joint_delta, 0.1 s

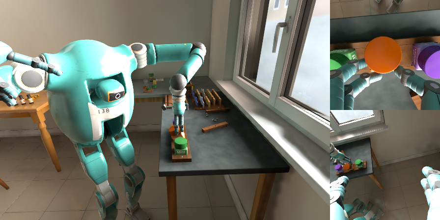R joints 12 81 58 139 115 -82 114, 319 -265 427, 57 52 -64, 59 -80 -13, 126, tips 0 -75 146, 12 74 147, -12 74 147. L joints 79 77 -81 134 -105 73 -156, 338 232 80, 1 1 -100, -60 80 0, 30, tips 0 24 144, 12 -34 147, -12 -12 141. Torso joints 454. Base. Camera 828 -333 523, -66 63 -41, 71 70 -5

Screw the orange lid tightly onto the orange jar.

R501501502499501499501500 L494495495500493493490485t500494499i500509499m500498501 B500500500
